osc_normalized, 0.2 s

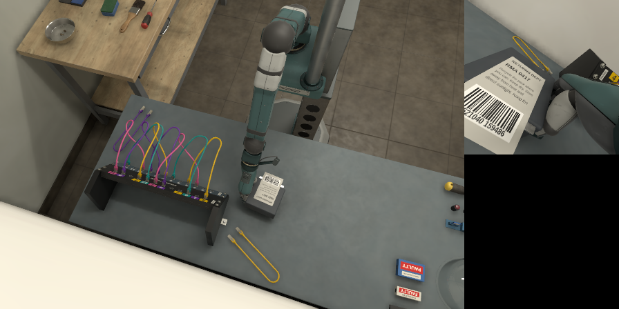R 58 614 868, -11 3 -99, 17 99 1, 42, tips 10 8 124, 13 86 125, 6 44 75. Base. Camera -37 935 2090, 16 -34 -93, -95 -30 -5

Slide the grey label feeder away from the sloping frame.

[-0.090, -0.001, 0.004, -0.002, 0.032, -0.006, 0.15, 0.018, 0.004, -0.004, 0.000, 0.000, 0.000, 0.000, 0.000, 0.000, 0.000, 0.000, 0.000]
